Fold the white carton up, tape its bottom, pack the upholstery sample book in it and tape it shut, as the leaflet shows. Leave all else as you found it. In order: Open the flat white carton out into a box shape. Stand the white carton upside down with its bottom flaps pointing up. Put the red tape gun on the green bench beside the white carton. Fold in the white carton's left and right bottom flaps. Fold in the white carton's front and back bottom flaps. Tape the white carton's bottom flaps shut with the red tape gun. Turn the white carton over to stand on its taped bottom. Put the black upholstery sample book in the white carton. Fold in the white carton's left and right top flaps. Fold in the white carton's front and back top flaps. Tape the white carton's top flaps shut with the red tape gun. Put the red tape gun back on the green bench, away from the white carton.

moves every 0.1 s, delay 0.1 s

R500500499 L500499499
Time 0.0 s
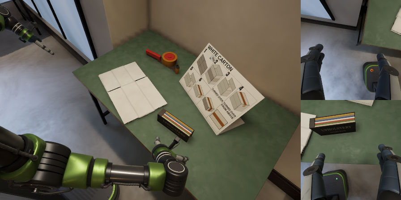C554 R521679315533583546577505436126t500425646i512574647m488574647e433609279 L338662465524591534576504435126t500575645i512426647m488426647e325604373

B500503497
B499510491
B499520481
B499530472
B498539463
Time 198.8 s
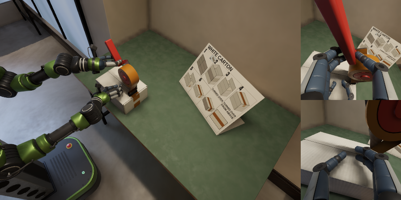C554 R453681400562520576578469445020t500480646i512518647m488518646e365660294 L457641412571535561570469436017t500517645i512480648m488486646e325657386

R499516492 L495502504500500501500
L490504509500500500500
L486505514499500499500
L485506516499500499500
L484504517499500499500
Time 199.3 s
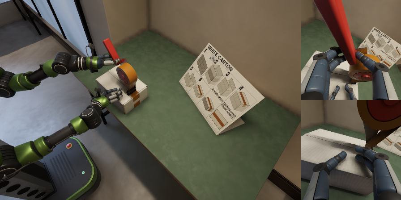C554 R453683399562519576578470445020t500481646i512518647m488518646e364659294 L454642416572535560570467437017t500518645i512480647m488486645e322658387

L484505517499500499500t500480492m500512495
L483504517
L483504517500500500500
L483504517500500500500
L483504517500500500500
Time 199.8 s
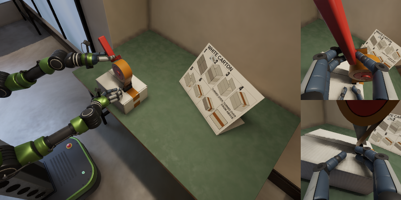C554 R453684399562519576578471444020t500481646i512518647m488518646e364659294 L447643423573535559569463437017t500518645i512480647m488486645e315659388

L483504517500499500500
L483504517500499500500
L483504517500500500500
L483504518500500500500
L483504518500500500500i500527486m500511496
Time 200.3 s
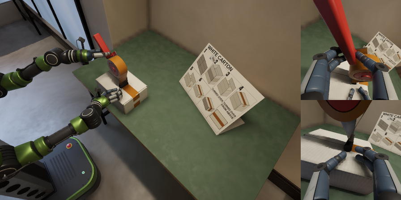C554 R453684399562519576578471444020t500481646i512518647m488518646e364659294 L439644431574535558568459439018t500518645i512480647m488486645e307660387

L483504518500500500500
L483504517500500500500
L483504517500500500500
L483504517500499500500
L483504517500499500500
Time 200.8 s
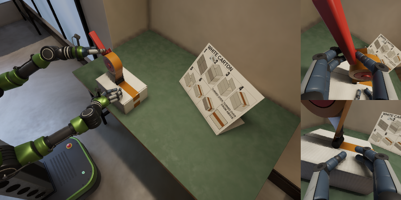C554 R453684399562519576578471444020t500481646i512518647m488518646e364659294 L431645439575534557567456440018t500518645i512480647m488486645e302660386

L483504517500500500500
L483504517500500500500
L483505518500500500500
L483505517500500500500
L483504517500500500500
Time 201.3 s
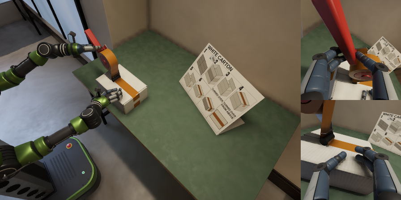C554 R453684399562519576578470444020t500481646i512518647m488518646e364659294 L424647446575534556565453441018t500518645i512480647m488486645e299660384

L483504517500499500500
L484504517500499500500
L485504516500500500500
L486504515500500500500
L487504514500500500500
